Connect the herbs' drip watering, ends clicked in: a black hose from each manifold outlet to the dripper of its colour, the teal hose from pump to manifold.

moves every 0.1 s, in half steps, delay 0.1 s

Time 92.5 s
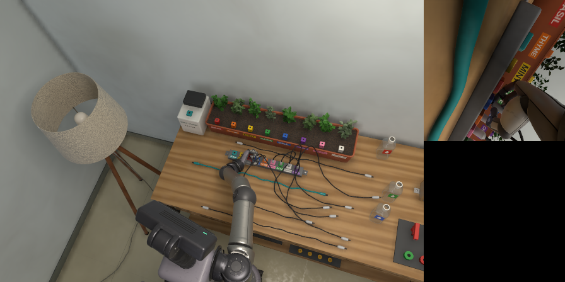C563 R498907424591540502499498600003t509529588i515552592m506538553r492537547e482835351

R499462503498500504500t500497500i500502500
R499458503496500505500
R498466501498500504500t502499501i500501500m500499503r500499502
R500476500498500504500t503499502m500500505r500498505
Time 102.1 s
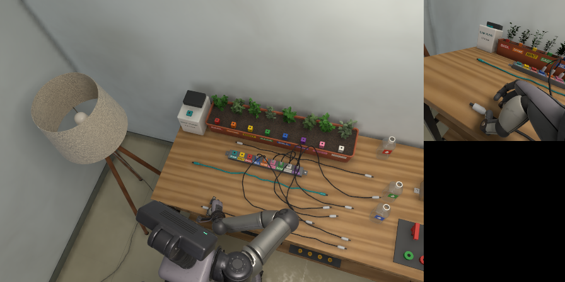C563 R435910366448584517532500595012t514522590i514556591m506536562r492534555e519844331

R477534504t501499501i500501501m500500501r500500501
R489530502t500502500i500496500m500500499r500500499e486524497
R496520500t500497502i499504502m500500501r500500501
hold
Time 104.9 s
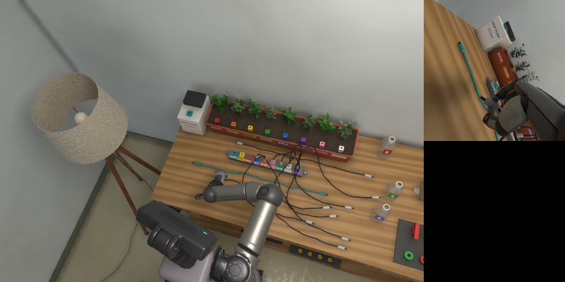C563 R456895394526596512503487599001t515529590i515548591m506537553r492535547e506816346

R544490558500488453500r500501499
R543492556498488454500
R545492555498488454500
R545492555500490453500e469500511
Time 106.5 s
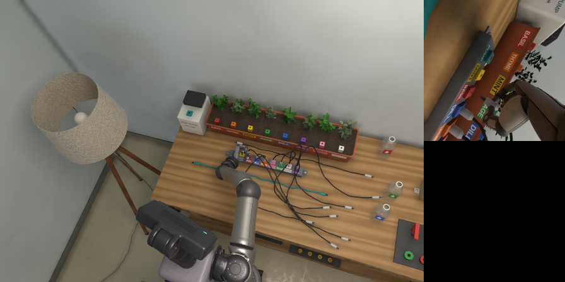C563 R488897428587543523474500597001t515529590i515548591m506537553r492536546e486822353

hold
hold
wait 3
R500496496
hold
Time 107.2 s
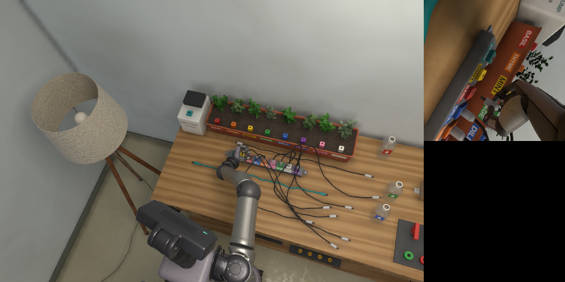C563 R488897429587544524474500596001t515529590i515548591m506537553r492536546e486823353

hold
R499498498
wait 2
R499506498502500496500
R497514499505500492500
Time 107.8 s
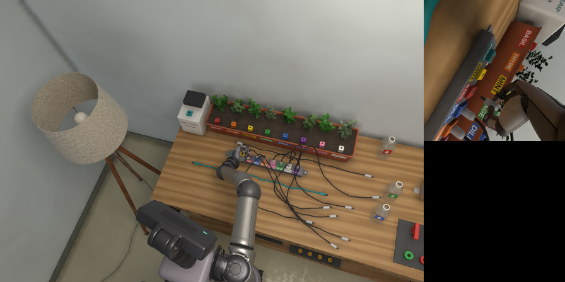C563 R489897428587544524474500597001t515529590i515548591m506537553r492536546e487822353

R497520499504500491500
R497522499
R499520498
R499516498
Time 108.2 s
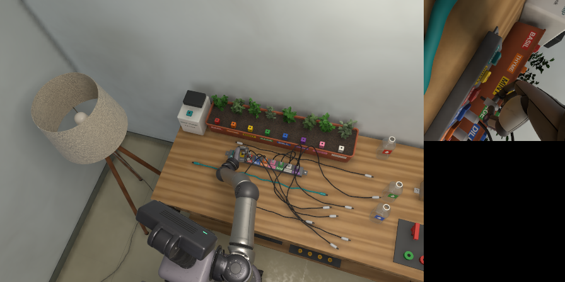C563 R488900428589540524474499597001t515529590i515548591m506537553r492536546e484826353

R499514498
R499510498
R499510498
R499512498500500500500
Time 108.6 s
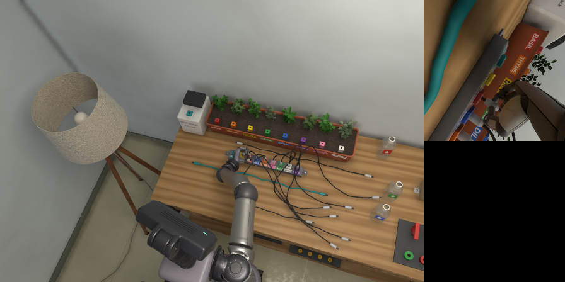C563 R488902428589539524474499597001t514529590i515548591m506537553r492536546e484828353

hold
hold
hold
R500514496t504517490i504484489r500500501
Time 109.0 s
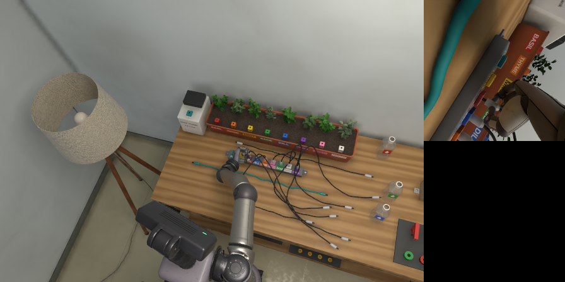C563 R488902428589539525474498597001t513529590i515548591m506537553r492536546e483829353

R501520495498500501500t506524483i506477481
R500524493498500504500t506525482i506477480
R502526492t506526481i506475479
R501530490
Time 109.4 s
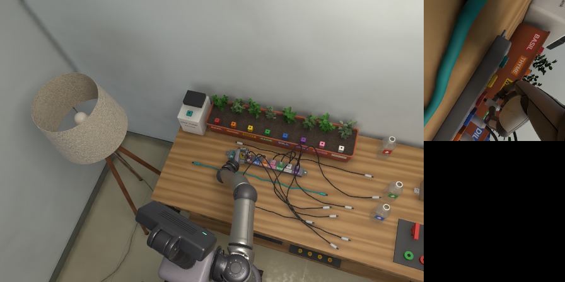C563 R489903428589539525474498597001t513530589i515548591m506537553r492536547e483830353

R501534490
R501538490
R500540488
R500538488494498501500
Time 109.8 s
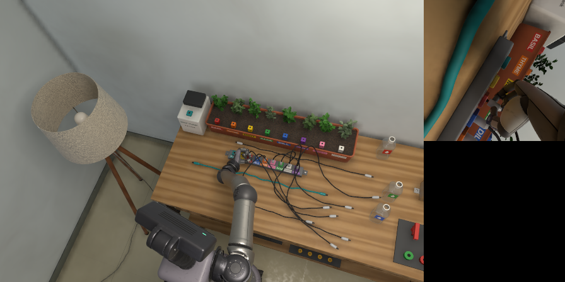C563 R489905428588540525474497597000t509531588i515549591m506537553r492536547e483831352

hold
hold
hold
R501528490
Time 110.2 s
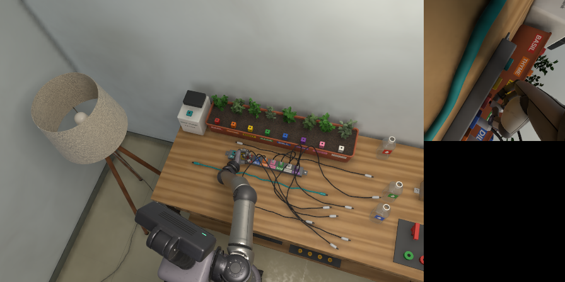C563 R489906428588540525474497596000t507532588i515550591m506537553r492536547e483832352

Rt510521486i506475481
R500520493t505510495i503487493
R500510496t500499500i500499500
R501502497t501498500i500501500
R501490502t501497500i500502500
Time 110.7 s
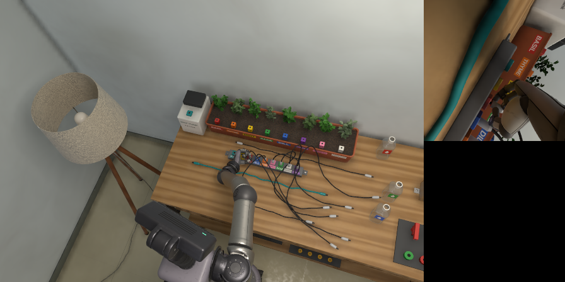C563 R488907428588541525474498596000t507532588i515551592m506537553r492536547e483832352

R502478503498500501500t501496500i500503500
R502468503499500503500t503495501i500504499m500499503r500499503
R500462504498500504500t505494502m500499506r500498505
R499464503498500504500t506496502i500501500m500499507r500498505e521470499
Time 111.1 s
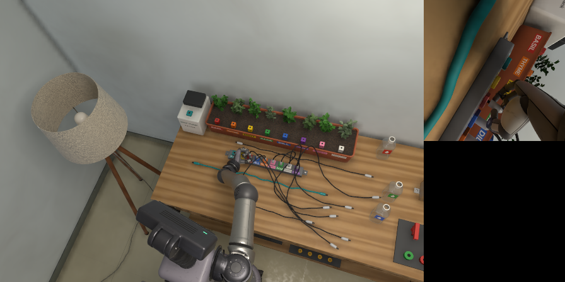C563 R489904428588542524473499596006t508527588i515554592m506537553r492536548e484829353

R498470501498500504500t504499502m500500505r500499505e514476501
R500482500m500500504e513488499
Re506492499
Rt501500500r500500501
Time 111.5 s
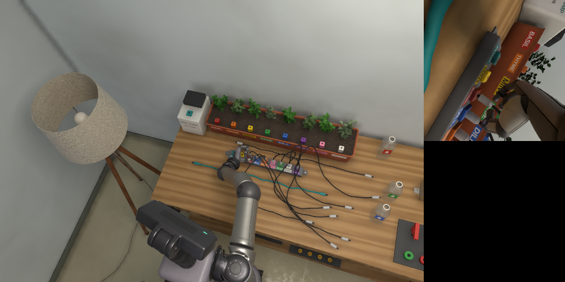C563 R489899429587544524473500596010t514524590i515555592m506536561r492534554e486824353

Rr500500501
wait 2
R499496498
R501494497
hold
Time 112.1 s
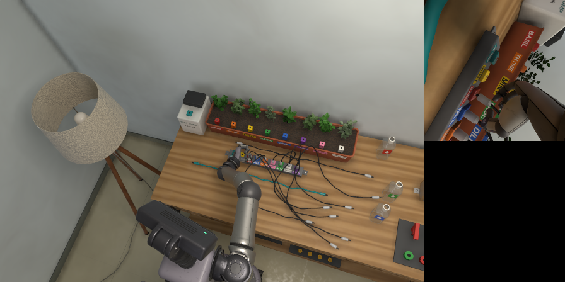C563 R489899429587544524473500596009t514524590i515555592m506536562r492534555e487824353

hold
hold
Rt500504500i500496500
Rt500505500i500495500
Ri500495500
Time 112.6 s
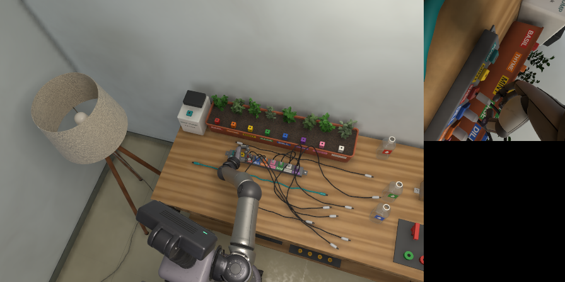C563 R489899428587544524473500596009t514524591i515555592m506536562r492534555e487824353

Ri501495500
Ri501495500
Rt500501500i501495500
Rt500502500i500495500
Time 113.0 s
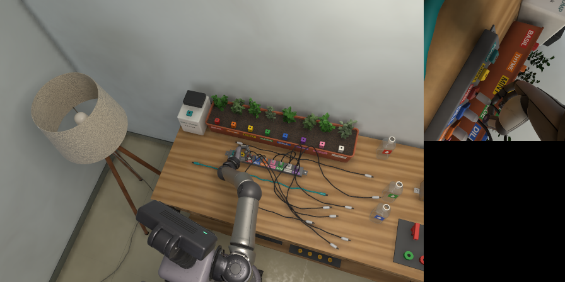C563 R489899428587544524473500596001t515529591i516548592m506536562r492534555e487824353

Rt500504500i500496499
Rt500504500i501495499
Rt500505499i501495498
Rt500505499i500499499
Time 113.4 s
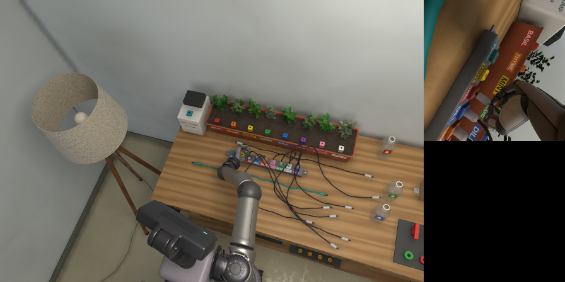C563 R489899428587544524473500596000t514530591i516545593m506536562r492534555e487824353

Rt501504498i501495497
Rt501509495i502491494m500500498r500500498
Rt501509494i502489493m500500497
Rr500500497
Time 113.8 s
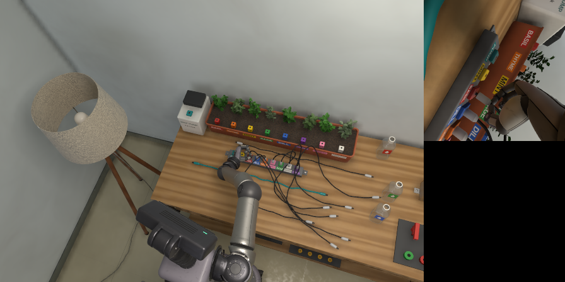C563 R489899428587544524473500596000t514531591i516545593m506536562r492534555e487824353

Rm500500497
Rm500500497r500500498
Rr500500498
Rm500500497r500500498
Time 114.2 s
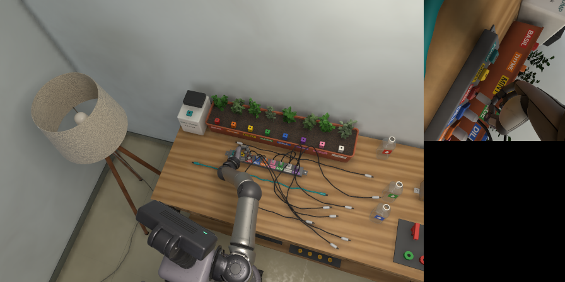C563 R489899428587544524473500596000t515531591i516544592m506536558r492534552e487824353

Rr500500498
Rm500500497r500500498
Rr500501498
Rm500501498r500501498
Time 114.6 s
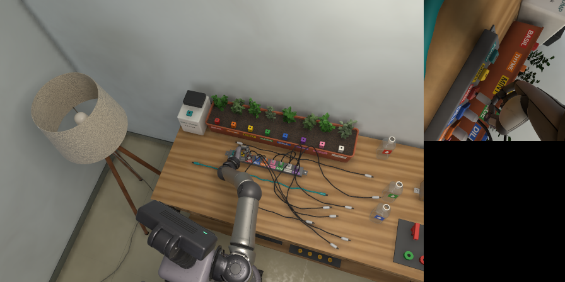C563 R489899428587544524473500596000t515531591i516544592m506536554r492534549e487824353

hold
Rm500501499r500501499
R499502498
R499506498r500501499
R498510497
R498514497t501511494i502489493
